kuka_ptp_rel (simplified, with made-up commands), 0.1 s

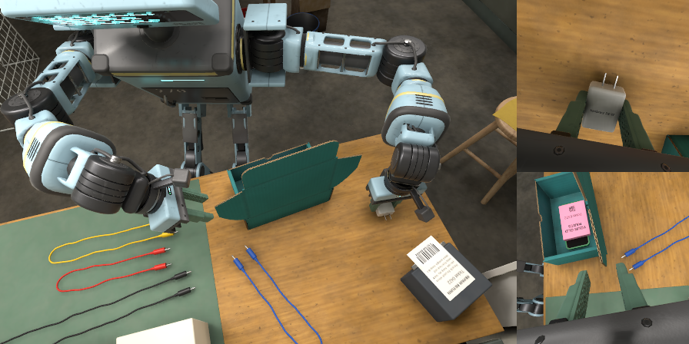R joints 138 -3 -86 53 -53 82 -54, 537 141 200, -20 50 -84, 92 39 2, 35. L joints 132 84 -96 96 91 -94 23, 444 551 35, -1 0 -100, 21 -98 0, 39. Torso joints 331. Base. Camera 769 305 763, -49 -9 -87, -7 100 -7

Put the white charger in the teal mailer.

L: PTP_REL {A1 0.76, A2 2.32, A3 1.31, A4 2.42, A5 0.01, A6 -2.05, A7 -5.61}
L: GRIP(35.5)
